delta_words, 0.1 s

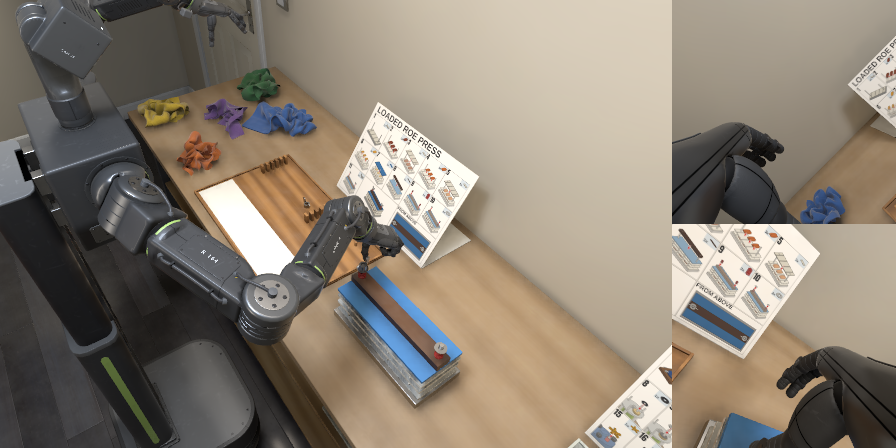R 108 900 787, 0 100 -1, 94 0 33, 52, tips 16 5 105, 20 69 105, 5 69 105, -8 33 56, -18 33 50. L -300 630 1356, 18 98 9, -87 20 -46, 81, tips 13 10 103, 18 -89 104, 3 -90 105, -11 -90 102, -24 -88 86. Base. Camera 1082, 0 71 70, 100 0 0

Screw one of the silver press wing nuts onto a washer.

R right 6 near 24 tipaway 0 close 7t499507500i500500500m500500500r500500500l500500500 L right 0 B500500500
